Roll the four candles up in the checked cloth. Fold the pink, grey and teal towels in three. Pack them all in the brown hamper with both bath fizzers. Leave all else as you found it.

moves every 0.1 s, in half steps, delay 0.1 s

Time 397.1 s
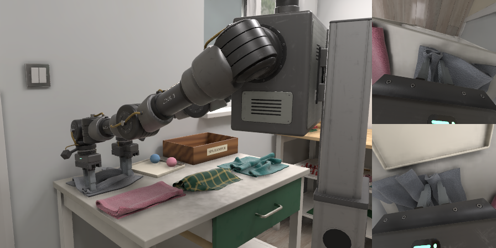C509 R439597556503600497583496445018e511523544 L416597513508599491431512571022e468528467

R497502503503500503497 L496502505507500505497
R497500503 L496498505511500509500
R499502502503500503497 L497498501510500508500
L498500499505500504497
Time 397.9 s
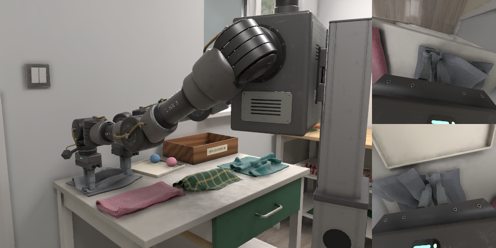C509 R438596556501600499584498445014e513526543 L415596514504600497430505571016e471536464

hold
L500502500
R500500500 L500500500
R502498501502500501500 L500496500
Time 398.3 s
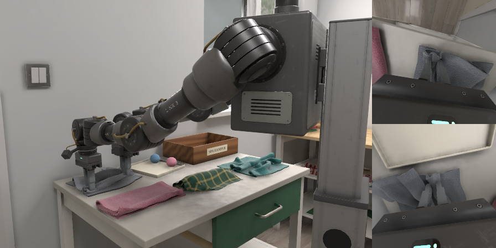C509 R438596556501600499584499445014e513526543 L415596514504600497430505571015e471536464

R502498501 L500496500501500503500
R502496501501502503500 L497494501
hold
L500498500
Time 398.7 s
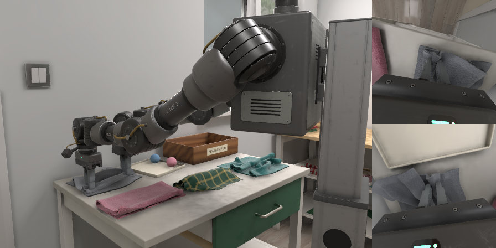C509 R439596556500600500583500444013e514529543 L415595514502600497430504571014e471537464

hold
hold
R500500500500500500487 L500500500500500500486
hold
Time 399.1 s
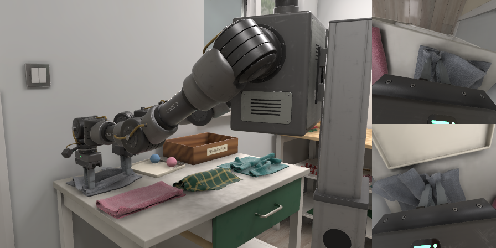C509 R439596556500600500583500444013e515530543 L415595514502600497430504571014e471537464

hold
hold
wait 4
R500496500 L500496500502500501500
R502488501501502503500 L500488500503500503500
